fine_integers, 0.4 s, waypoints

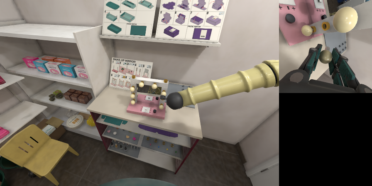R 693 -201 148, 68 -21 -70, 49 -58 65, 31. Base. Camera 135 3 676, 78 4 -63, 5 -100 0
69348,-20069,14849,22785,10252,7894,3143,0,0,0

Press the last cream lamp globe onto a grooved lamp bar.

68254,-15265,13786,23828,6634,9520,0,-6,4,-3
